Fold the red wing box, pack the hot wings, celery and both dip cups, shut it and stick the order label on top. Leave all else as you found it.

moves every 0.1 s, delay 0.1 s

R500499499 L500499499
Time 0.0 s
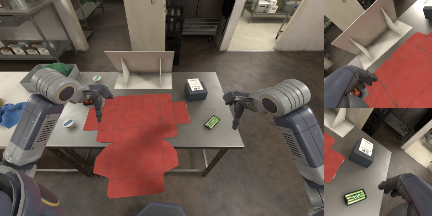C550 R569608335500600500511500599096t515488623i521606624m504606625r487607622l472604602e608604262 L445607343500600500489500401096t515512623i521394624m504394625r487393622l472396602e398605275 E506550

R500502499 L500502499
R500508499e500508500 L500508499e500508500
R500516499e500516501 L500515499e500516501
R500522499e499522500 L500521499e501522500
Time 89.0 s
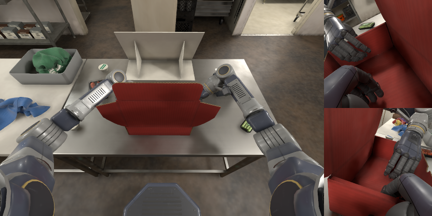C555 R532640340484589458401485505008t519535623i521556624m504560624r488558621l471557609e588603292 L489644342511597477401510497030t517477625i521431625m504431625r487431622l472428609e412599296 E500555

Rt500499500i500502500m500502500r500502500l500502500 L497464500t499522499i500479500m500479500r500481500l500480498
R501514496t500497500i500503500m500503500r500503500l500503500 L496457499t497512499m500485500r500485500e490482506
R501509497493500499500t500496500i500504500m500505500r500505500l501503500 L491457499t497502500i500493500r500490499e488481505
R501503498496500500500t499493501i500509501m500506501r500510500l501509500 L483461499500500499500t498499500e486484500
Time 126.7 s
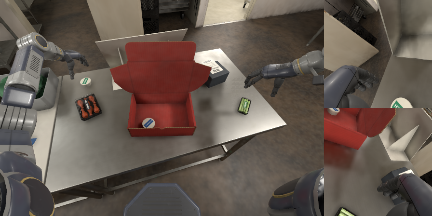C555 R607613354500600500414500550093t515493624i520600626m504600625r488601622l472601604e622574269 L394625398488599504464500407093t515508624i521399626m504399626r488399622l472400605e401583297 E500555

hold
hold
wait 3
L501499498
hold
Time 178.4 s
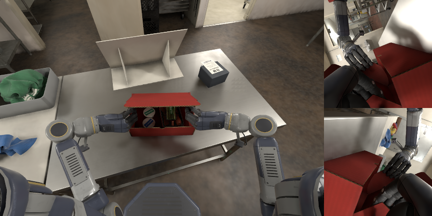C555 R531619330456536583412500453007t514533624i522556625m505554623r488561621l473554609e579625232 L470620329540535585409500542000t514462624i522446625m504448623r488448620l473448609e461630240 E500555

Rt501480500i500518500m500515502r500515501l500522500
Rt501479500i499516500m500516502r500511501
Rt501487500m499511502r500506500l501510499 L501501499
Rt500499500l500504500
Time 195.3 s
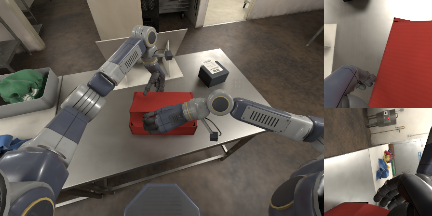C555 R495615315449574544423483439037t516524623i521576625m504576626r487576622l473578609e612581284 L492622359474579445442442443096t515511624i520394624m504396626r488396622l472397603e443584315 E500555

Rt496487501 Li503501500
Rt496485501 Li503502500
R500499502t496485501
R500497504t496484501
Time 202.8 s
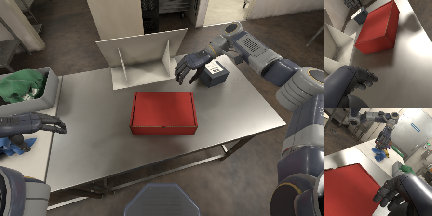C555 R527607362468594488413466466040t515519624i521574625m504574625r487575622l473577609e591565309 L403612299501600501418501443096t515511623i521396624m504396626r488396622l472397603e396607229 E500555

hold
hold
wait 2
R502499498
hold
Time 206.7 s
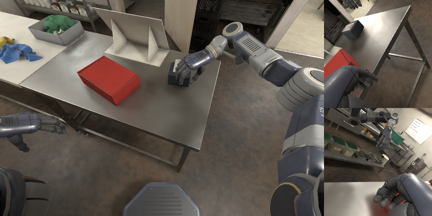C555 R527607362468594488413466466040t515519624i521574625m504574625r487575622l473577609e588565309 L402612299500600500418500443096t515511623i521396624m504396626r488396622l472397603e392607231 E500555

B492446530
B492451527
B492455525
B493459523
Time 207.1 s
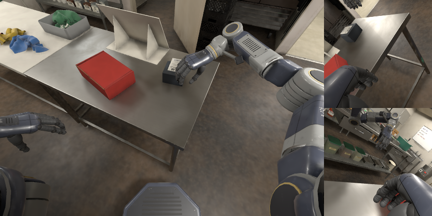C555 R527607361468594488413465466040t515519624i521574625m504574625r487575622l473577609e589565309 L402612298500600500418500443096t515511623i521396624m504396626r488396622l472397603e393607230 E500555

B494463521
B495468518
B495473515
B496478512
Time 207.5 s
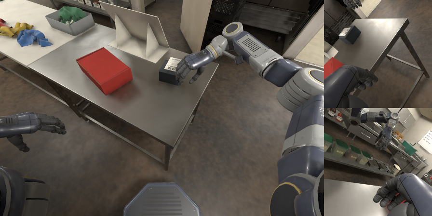C555 R527607361468594488413465466040t515519624i521574625m504574625r487575622l473577609e589565309 L402612298500600500418500443096t515511623i521396624m504396626r488396622l472397603e394607230 E500555

B497482510
B498488507
B499493504
hold
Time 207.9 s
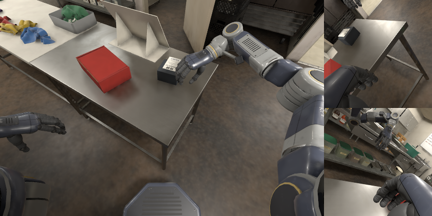C555 R527607361468594488413465466040t515519624i521574625m504574625r487575622l473577609e590565309 L402612298500600500418500443096t515511623i521396624m504396626r488396622l472397603e395607229 E500555

B502495505
B505488511
B509480518
B512473524
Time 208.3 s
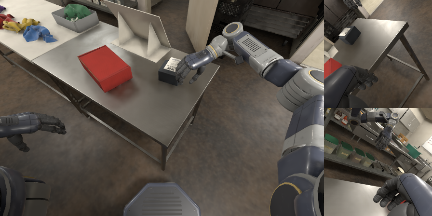C555 R528607362468594488412466466040t515519624i521574625m504574625r487575622l473577609e592565308 L403613299501600500418501443096t515511623i521396624m504396626r488396622l472397603e396607230 E500555

B514467530
B517461536
B520456541
B522451545
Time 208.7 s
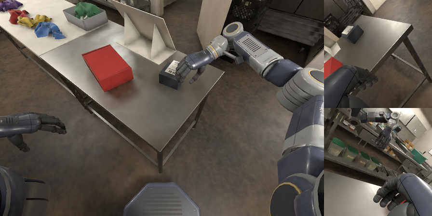C555 R528607362468594488413466466040t515519624i521574625m504574625r487575622l473577609e592565309 L403612299501600500418501443096t515511623i521396624m504396626r488396622l472397603e396607229 E500555

B524447549
B526443552
B528441555
B529439557
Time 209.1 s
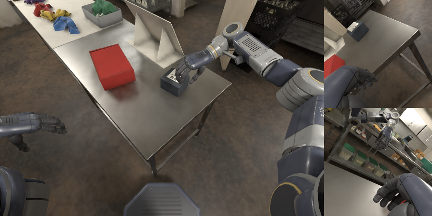C555 R528607362468594488413466466040t515519624i521574625m504574625r487575622l473577609e591565309 L402612299500600500418501443096t515511623i521396624m504396626r488396622l472397603e396607229 E500555

B529438558
B529437558
B529437558
B529439557
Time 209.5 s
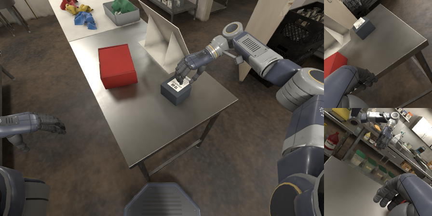C555 R528607362468594488413466466040t515519624i521574625m504574625r487575622l473577609e589565306 L402612299501600500418501443096t515511623i521396624m504396626r488396622l472397603e392607230 E500555

B528441554
B526444552
B524447549
B522451545
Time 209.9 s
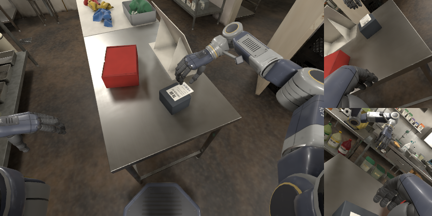C555 R527607361468594488413465466040t515519624i521574625m504574625r487575622l473577609e589565306 L402612298500600500418500443096t515511623i521396624m504396626r488396622l472397603e392607230 E500555

B520456540
B517462535
B514468530
B511474524
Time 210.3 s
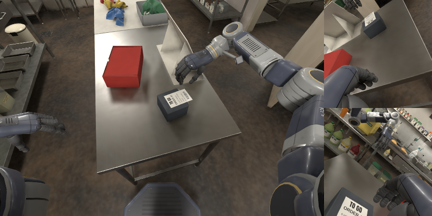C555 R527607361468594488413465466040t515519624i521574625m504574625r487575622l473577609e589565307 L402612298500600500418500443096t515511623i521396624m504396626r488396622l472397603e393607229 E500555

B508481517
B505488511
hold
hold
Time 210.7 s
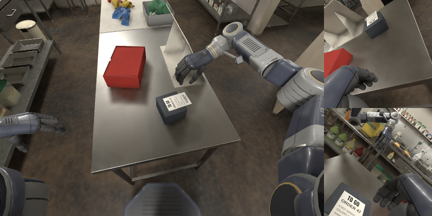C555 R527607361468594488413465466040t515519624i521574625m504574625r487575622l473577609e590565309 L402612298500600500418500443096t515511623i521396624m504396626r488396622l472397603e395607228 E500555

hold
hold
hold
hold
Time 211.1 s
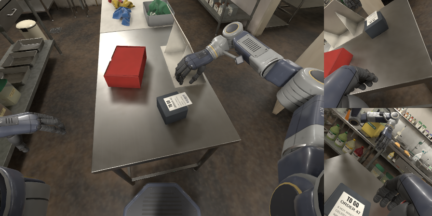C555 R528607361468594488413466466040t515519624i521574625m504574625r487575622l473577609e591565309 L403612298501600500418501443096t515511623i521396624m504396626r488396622l472397603e396607229 E500555

R504511495
R507523491
R509529489
R509530490e506514492
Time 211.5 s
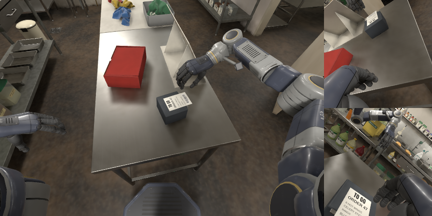C555 R530616359468594488413466466040t515519624i521574625m504574625r487575622l473577609e594570306 L402612298501600500418500443096t515511623i521396624m504396626r488396622l472397603e396607229 E500555

R505526493e502511495
R500521495e498510499
R497519497e496509499
R497517498e495508500
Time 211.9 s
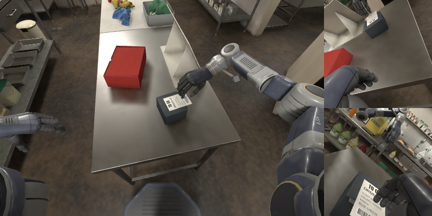C555 R531625357468594488413465466040t515519624i521574625m504574625r487575622l473577609e594574305 L402612298500600500418500443096t515511623i521396624m504396626r488396622l472397603e396607229 E500555

R498510498
hold
hold
R499500498t500503500i500496500m500495500r500496500l500497500
R497500498t500504500i500495500r500495500l500496500
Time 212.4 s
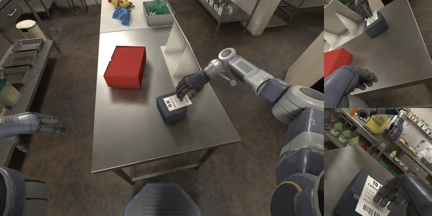C555 R530629356468594488413466466040t515519624i521574625m504574625r487575622l473577609e593576305 L402612298500600500418500443096t515511623i521396624m504396626r488396622l472397603e396607229 E500555

R497500498t500504500i500495500m500495500r500495500l500496500
R497499498t500504500i500495500m500495500r500495500l500496500
R499498498t500504500i500495500m500495500r500495500l500496500
R500496499t500504500i500495500m500495500r500495500l500496500
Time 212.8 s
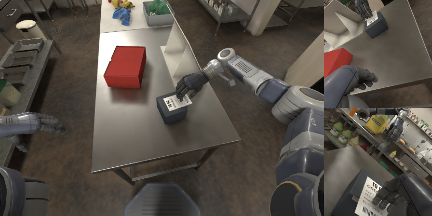C555 R528629356468594488413465466031t515523624i521569625m504569625r488569622l473573609e593576305 L402612298500600500418500443096t515511623i521396624m504396626r488396622l472397603e396607229 E500555

R500495499t500504500i500495500m500495500r500495500l500495500
R500495499t500504500i500495500m500495500r500495500l500495500
R500495499t500504500i500495500m500495500r500495500l500495500
R500495499t500504500i500495500m500495500r500495500l500495500
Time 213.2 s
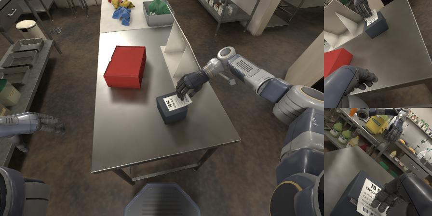C555 R528627356468594488413466466019t515528624i521562626m504562625r488562622l473567609e594576305 L402612298500600500418500443096t515511623i521396624m504396626r488396622l472397603e396607229 E500555

Rt500504500i500495500m500495500r500495500l500495500
R501498499t500504500i500494500m500495500r500495500l500495500
R502499499t500504500i500494500m500495500r500495500l500495500
R502500499t500505500i500494500m500495500r500495500l500494500
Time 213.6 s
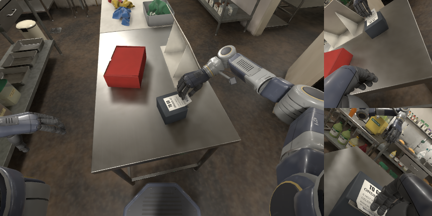C555 R528626356468594488413466466009t515533624i521557626m504557626r487557622l473561609e594575305 L402612298500600500418500443096t515511623i521396624m504396626r488396622l472397603e396607229 E500555

Rt500505500i500497500m500495500r500495500l500494500
R501501499t500506500i500499499m500499499r500497500l500495500
Rt500505498i500495498m500497498r500494500l500493500
Rt501509497i500492497m500496497
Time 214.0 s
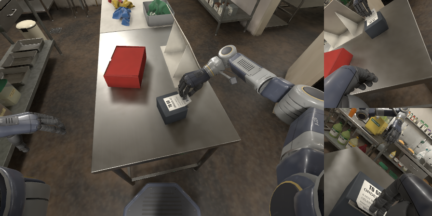C555 R529626356468594488413465466005t515534625i521554627m504555627r487551622l473554610e594575305 L402612298500600500418500443096t515511623i521396624m504396626r488396622l472397603e396607229 E500555

Rt501508497r500498499
Rm500497499r501497498
Rt501508498i499493498r501496498
Rt501509497i499492497r501497499
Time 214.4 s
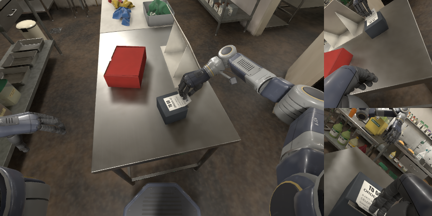C555 R528626356467594488413465465001t515536624i522552626m504553625r487550622l473549610e594575305 L402612299501600500418501443096t515511623i521396624m504396626r488396622l472397603e396607229 E500555

R502501499t501510497m501497499
R501498499t501511497i499491497m501496499
R500494498
R498487498t501511496i498490496r501496498
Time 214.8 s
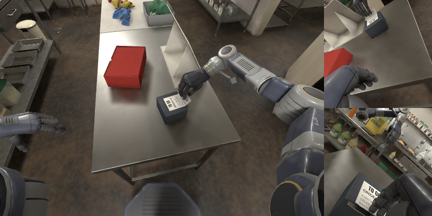C555 R528625356467594488413465466000t516539624i522552626m504552625r488550622l473549610e594575305 L403612298501600500418500443096t515511623i521396624m504396626r488396622l472397603e396607229 E500555

R496481497t501512496i498489496m500496498r500498499e503489501
R494475496t501513495i498488495m500495497e504486501
R492471496e503486501
R490466495e502485502
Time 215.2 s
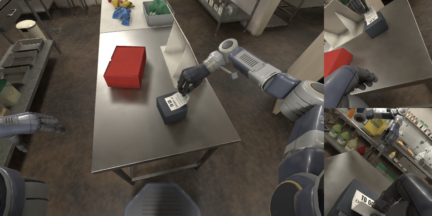C555 R526617355468594488412466466000t515540623i520550626m504552625r488547621l473549610e596571305 L402612298500600500418500443096t515511623i521396624m504396626r488396622l472397603e396607229 E500555

R491461495e502482502
R493457496e501481502
R495459496e500482502
R497475497e499488502
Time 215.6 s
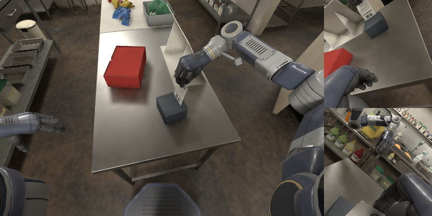C555 R522601353468594488412466466000t515540623i519550625m504551625r488547621l473549610e597563305 L402612298500600500418500443096t515511623i521396624m504396626r488396622l472397603e396607229 E500555

hold
R501499499
hold
hold
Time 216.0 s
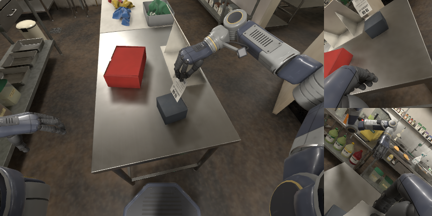C555 R521594353468594488413466466000t515540623i519550625m504551625r488547621l473549610e597560306 L402612298500600500418500443096t515511623i521396624m504396626r488396622l472397603e396607229 E500555

R500500499e497512501
Re494522502
Re492527501
Re490527501
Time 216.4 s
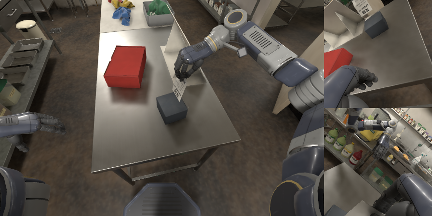C555 R521594353468594488413466466000t515540623i519550625m504551625r488547621l473549610e596565306 L402612298501600500418500443096t515511623i521396624m504396626r488396622l472397603e396607229 E500555

Re488525502
Re487522502
Re485522502
R501499499e483521502
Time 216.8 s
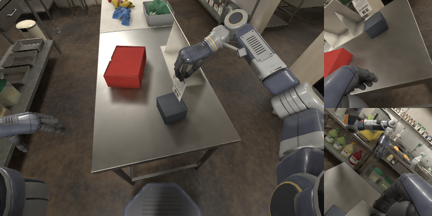C555 R521594353468594488413466466000t515540623i519550625m504551625r488547621l473549610e590579306 L402612298500600500418500443096t515511623i521396624m504396626r488396622l472397603e396607229 E500555

Re482519502
Re481518502
Re479517502
Re479514502
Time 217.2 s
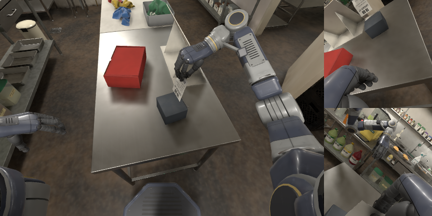C555 R521594353468594488413465466000t515540623i519550625m504551625r488547621l473549610e584585307 L402612298500600500418500443096t515511623i521396624m504396626r488396622l472397603e396607229 E500555

Re479512502
R499499498500505500500e484515498
R498499497500511501500e493518492
R498500497500515501500
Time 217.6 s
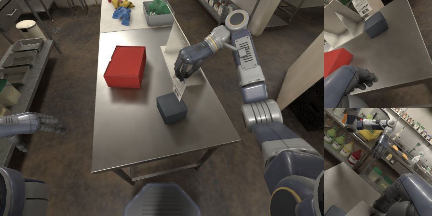C555 R521594353467594489412465469000t515540623i519550625m504551625r488547621l473549610e575592306 L402612298501600500418500443096t515511623i521396624m504396626r488396622l472397603e396607229 E500555

R497500497500517502500
R496500497501517502500
R496500497501517502500
R496499496500518502500
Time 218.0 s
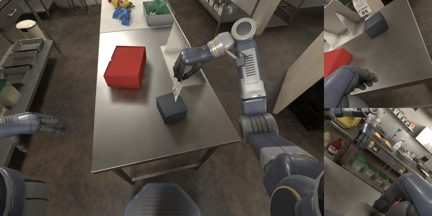C555 R519594352463593499407463494000t515540623i519550625m504551625r488547621l473549610e576603298 L402612298500600500418500443096t515511623i521396624m504396626r488396622l472397603e396607229 E500555

R496499496500518502500
R496499497501517502500
R496500497501517502500
R496500496500517502500
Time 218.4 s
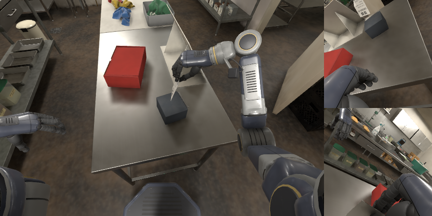C555 R517594352462592510410460519000t515540623i519550625m504551625r488547621l473549610e575611291 L402612298501600500418500443096t515511623i521396624m504396626r488396622l472397603e396607229 E500555

R495500496500517502500
R495500497501518502500
R496499497501518502500
R496499496501517502500
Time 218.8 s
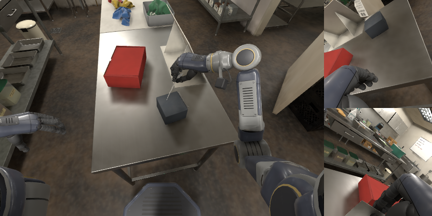C555 R514594351463591521420458543000t515540623i519550625m504551625r488547621l473549610e573617284 L402612299500600500418500443096t515511623i521396624m504396626r488396622l472397603e396607229 E500555

R495500496500517502500
R495500497501518501500
R495500497502518501500
R495500496502517501500
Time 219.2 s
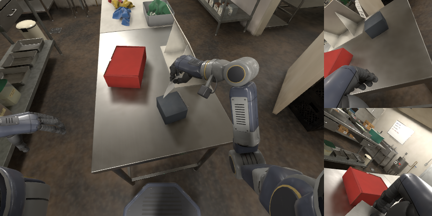C555 R512594351469590532436455562000t515540623i519550625m504551625r488547621l473549610e568621278 L402612299500600500418500443096t515511623i521396624m504396626r488396622l472397603e396607229 E500555

R495500496501517500500
R495499497502518500500
R495499497502517500500e492503496
R495499497502517501500e492502499
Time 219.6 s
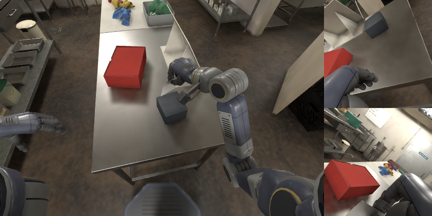C555 R510594350477588541455453576000t515540623i519550625m504551625r488547621l473549610e564624275 L402612299500600500418500443096t515511623i521396624m504396626r488396622l472397603e396607229 E500555

R495500497502518501500e489501500
R495500497502518500500
R495500498502518500500
R495500498502518500500
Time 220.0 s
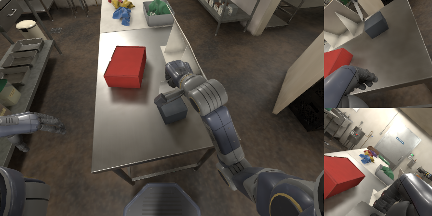C555 R508594349489587548477451584000t515540623i519550625m504551625r488547621l473549610e559624276 L402612299500600500418500443096t515511623i521396624m504396626r488396622l472397603e396607229 E500555

R495499498502518500500
R495499498502517501500
R495500498502517501500
R496500498501517500500
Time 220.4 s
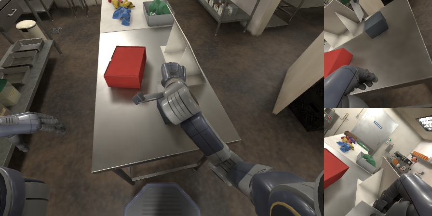C555 R505594349501586552501448586000t515540623i519550625m504551625r488547621l473549610e553622281 L403612299500600500418500443096t515511623i521396624m504396626r488396622l472397603e396607229 E500555

R496499497501516500500
R497499498501510500500
R499499499501504500500
R502500499500501500500
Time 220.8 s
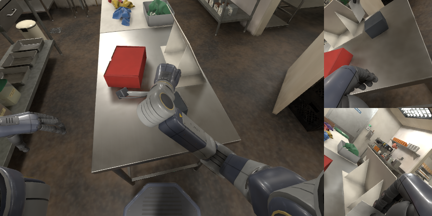C555 R504594348511585552517447583000t515540623i519550625m504551625r488547621l473549610e548620284 L403612299501600500418500443096t515511623i521396624m504396626r488396622l472397603e396607229 E500555

hold
hold
hold
B500501499
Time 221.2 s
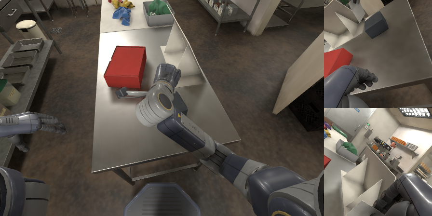C555 R504594348511585552518447583000t515540623i519550625m504551625r488547621l473549610e548619284 L403612299500600500418500443096t515511623i521396624m504396626r488396622l472397603e396607229 E500555

Rt501512496i500488496m500496499 B498505495
B495512489
B492520482
B489527475
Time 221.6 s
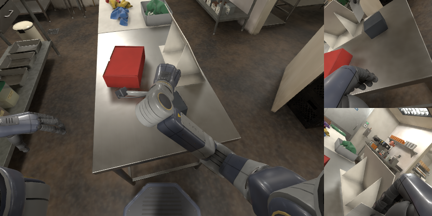C555 R504594348511585552518447583000t514539624i519549625m504551626r488547621l473549610e547619284 L402612298500600500418500443096t515511623i521396624m504396626r488396622l472397603e395607229 E500555

B486534469
R499499499 B484540463
B483546458
B481551453
